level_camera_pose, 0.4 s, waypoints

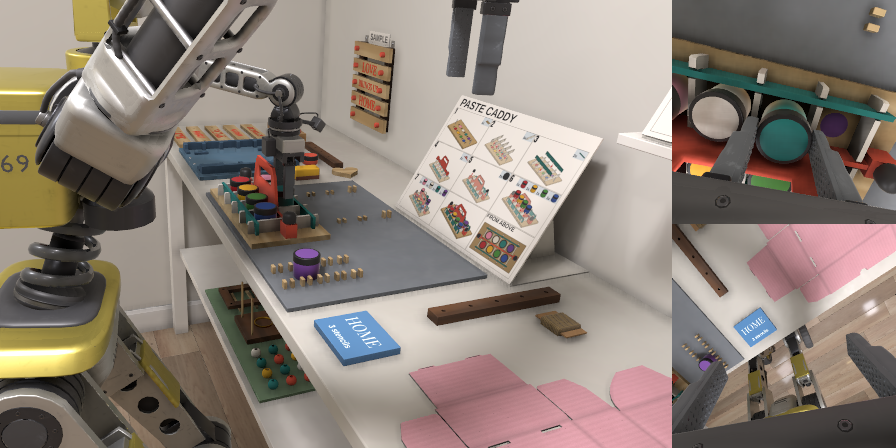R 146 79 648, 0 100 0, 4 0 -100, 110. L -90 411 1218, 0 100 0, 41 0 -91, 47. Base. Camera 487, 2 37 93, 100 -6 0
R536520412500600500504500400110 L478603554500600500541500409047 B500500500

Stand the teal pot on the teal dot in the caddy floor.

L478606554500600500541500409063 B499500500
